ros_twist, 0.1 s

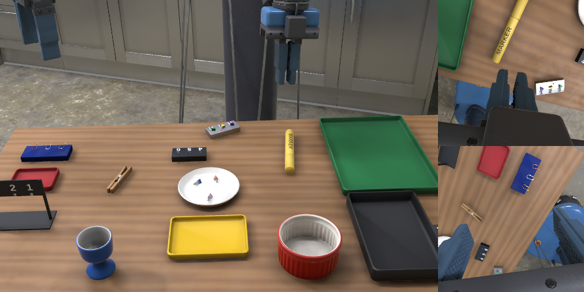R 621 -110 232, 7 1 -100, -53 -85 -5, 94. L 418 261 137, 19 2 -98, 52 -85 8, 10. Camera 1246 491 547, -76 -34 -55, -39 92 -3

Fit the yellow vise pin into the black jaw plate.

right_twist: {linear: {x: 0.000, y: 0.000, z: 0.000}, angular: {x: 0.00, y: 0.00, z: 0.00}}
right_gripper: {position: 0.094}
left_twist: {linear: {x: 0.017, y: -0.051, z: -0.022}, angular: {x: 0.02, y: -0.18, z: -1.22}}
left_gripper: {position: 0.010}
